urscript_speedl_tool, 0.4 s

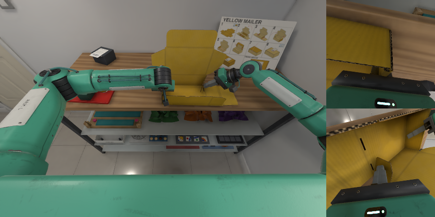R 242 441 506, -64 70 31, -74 -68 1, 0. L 0 462 492, 1 83 56, -100 0 3, 9. Base. Head 0 52. Camera 1355, 0 79 61, 100 0 0

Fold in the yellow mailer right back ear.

speedl(in_tool([-0.054, 0.059, 0.070, 0.08, -0.19, -0.03]), a=5) # right
rq_move(255) # right
speedl(in_tool([0.000, 0.001, 0.001, 0.00, 0.00, 0.00]), a=5) # left
rq_move(255) # left
set_base([0.000, 0.000, 0.000])
set_head([0.00, 0.00])
